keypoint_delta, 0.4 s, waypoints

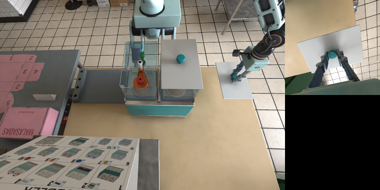R 458 668 396, 1 100 0, 5 0 100, 30. Base. Camera 780, -7 91 41, 100 7 0

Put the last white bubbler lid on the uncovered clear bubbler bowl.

R416364493501500531498500471 B500500500
